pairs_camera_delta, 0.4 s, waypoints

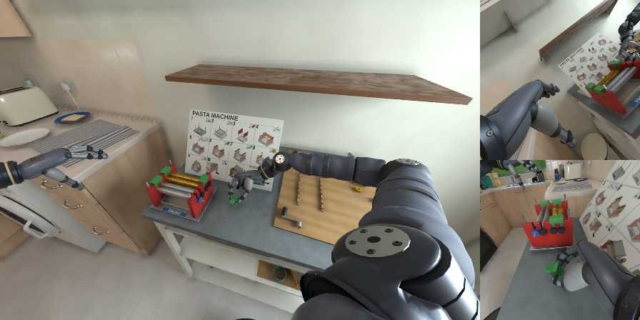R -16 144 617, -39 92 3, -82 -36 45, 17, tips 15 31 124, 23 62 125, 6 63 125, -10 41 57, -22 41 51. L -476 35 518, 35 36 87, -50 85 -15, 96, tips 15 12 123, 21 -106 124, 4 -106 125, -13 -107 122, -28 -104 102. Base. Head -33 39. Camera 546, 0 -78 -63

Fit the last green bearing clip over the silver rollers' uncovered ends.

R: position x=-23 y=-39 z=-46 rotation rx=+17.0 ry=+1.3 rz=-9.4 grip=-15 thumb thumb_x=+2 thumb_y=+20 thumb_z=-7 index index_x=-2 index_y=-11 index_z=-4 middle middle_x=-1 middle_y=-8 middle_z=-4 ring ring_x=+0 ring_y=+1 ring_z=-1 little little_x=+0 little_y=+1 little_z=+0 | L: position x=+0 y=+0 z=-1 | base forward=+0 left=+0 turn_left=+0.0 | head pan=+0.1 tilt=+0.0
